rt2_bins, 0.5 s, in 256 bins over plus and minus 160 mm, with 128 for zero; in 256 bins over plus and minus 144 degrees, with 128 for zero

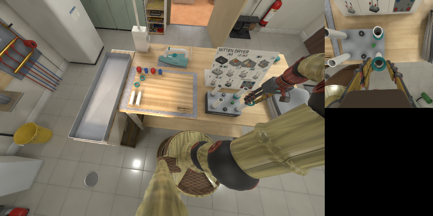R 357 -332 213, 0 0 -100, -5 -100 0, 48. Base. Camera 32 192 797, 38 2 -92, 6 -100 0

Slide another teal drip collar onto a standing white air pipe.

0 128 128 120 128 128 128 180 128 128 128
